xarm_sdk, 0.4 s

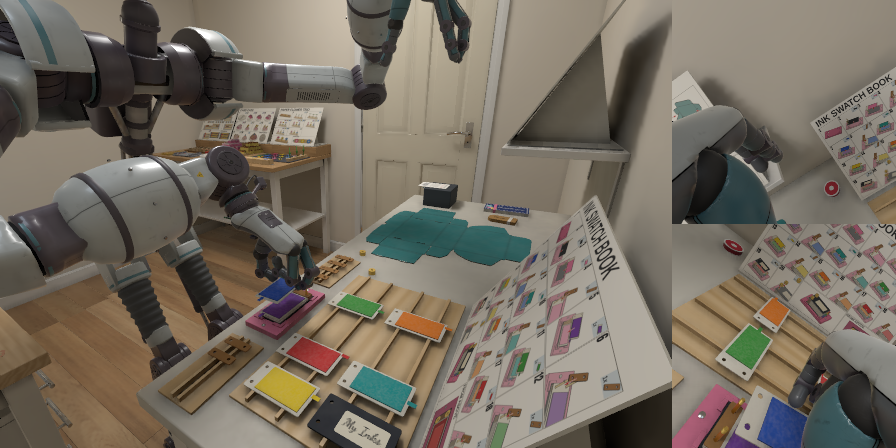R 511 -44 67, 0 -2 -100, 100 4 0, 26, tips 23 26 133, 24 91 136, 9 54 85. L 659 240 496, 0 0 -100, -100 0 0, 119, tips 22 14 152, 30 -130 154, 6 -130 154. Base. Camera 906 -455 412, -51 78 -36, 84 54 -2
right.set_servo_cartesian([511.2, -43.5, 66.6, 179.9, 1.0, 92.4])
right.set_gripper_position(188)
right.move_thumb(23.3, 26.0, 133.2)
right.move_index(24.5, 91.4, 135.5)
right.move_middle(8.7, 54.2, 84.6)
left.set_servo_cartesian([659.5, 239.8, 495.7, 180.0, -0.1, -90.0])
left.set_gripper_position(850)
left.move_thumb(21.5, 13.6, 151.9)
left.move_index(29.9, -129.7, 153.6)
left.move_middle(5.8, -130.2, 154.5)
base.move(0.0, 0.0, 0.0)

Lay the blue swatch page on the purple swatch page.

right.set_servo_cartesian([506.0, -46.7, 60.7, 180.3, 1.9, 90.1])
right.set_gripper_position(85)
right.move_thumb(23.3, 28.9, 132.2)
right.move_index(25.1, 87.2, 134.0)
right.move_middle(8.7, 54.2, 84.5)
left.set_servo_cartesian([659.8, 239.6, 495.7, 179.9, -0.1, -90.0])
base.move(0.1, 0.1, 0.0)
